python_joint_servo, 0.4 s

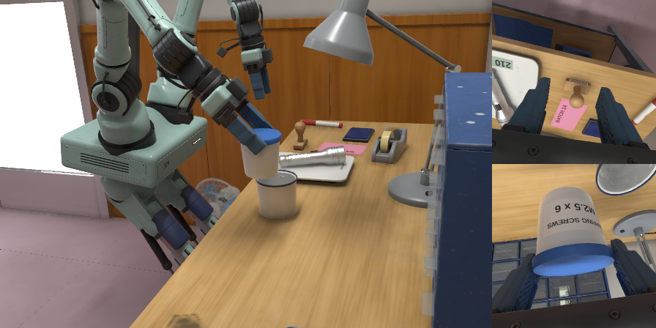R joints -6 7 -44 100 48 34 -83, 411 -439 197, 68 8 -73, -12 99 -1, 83. L joints -58 8 -23 123 -32 51 56, 262 43 167, 16 1 -99, -6 100 0, 55. Torso joints 263. Camera 709 -1337 504, -32 88 -35, 94 32 -6
right.servo_j([-0.111, 0.120, -0.770, 1.739, 0.840, 0.598, -1.457])
right.gripper.move(0.083)
left.servo_j([-1.013, 0.131, -0.395, 2.140, -0.555, 0.890, 0.980])
left.gripper.move(0.055)
torso.move(0.263)

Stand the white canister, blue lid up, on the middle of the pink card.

right.servo_j([-0.303, -0.002, -0.643, 1.883, 0.530, 0.485, -1.207])
right.gripper.move(0.073)
left.servo_j([-1.013, 0.112, -0.394, 2.156, -0.561, 0.899, 0.978])
